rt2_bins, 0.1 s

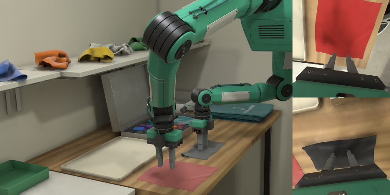R 347 8 15, -1 0 -100, 1 -100 0, 40. L 331 366 69, 0 -7 -100, -100 3 0, 34. Base. Camera -279 1518 585, 50 -84 -21, -87 -50 -4

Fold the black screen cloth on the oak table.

0 128 128 127 128 128 128 163 128 128 128 128 128 128 177 128 128 128
